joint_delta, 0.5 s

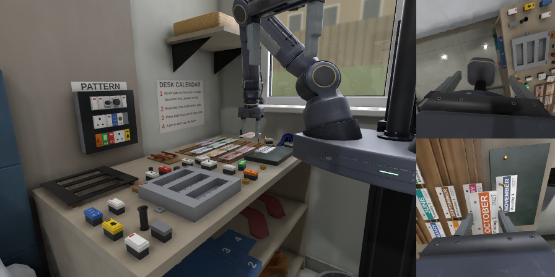R joints 36 27 -69 121 51 38 24, 47 -525 885, 1 -1 -100, -32 95 -1, 57. L joints -42 36 -5 73 -13 84 41, 444 -34 1147, 0 0 -100, 0 -100 0, 110. Torso joints 552. Base. Camera 777 249 1093, -53 -82 -21, -84 54 -3

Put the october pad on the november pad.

R568436508592511442375495 L500501500499500500500500 B500500500
